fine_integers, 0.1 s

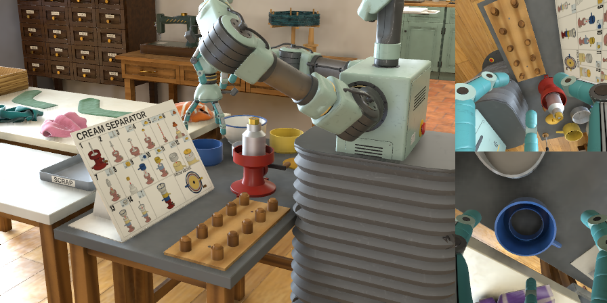R 641 -154 123, -1 0 -100, -11 99 0, 142, tips 0 -79 147, 68 39 147, -69 39 146. L 372 256 381, 0 0 -100, 98 19 0, 67, tips 0 42 146, 36 -21 146, -36 -21 147. Base. Camera -326 1525 675, 45 -84 -32, -88 -47 0
64112,-15401,12278,1772,-31281,-8,14190,0,-7900,14704,6807,3927,14658,-6877,3944,14647,37224,25642,38095,20005,24211,-73,6718,0,4166,14625,3603,-2054,14635,-3619,-2060,14677,0,0,0

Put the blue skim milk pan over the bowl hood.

65893,-15351,11538,1779,-31377,7,14149,0,-7889,14709,6846,3937,14645,-6834,3896,14631,37057,25842,38093,20033,24235,-54,6768,0,4190,14628,3629,-2021,14640,-3654,-2118,14682,-8,16,-2
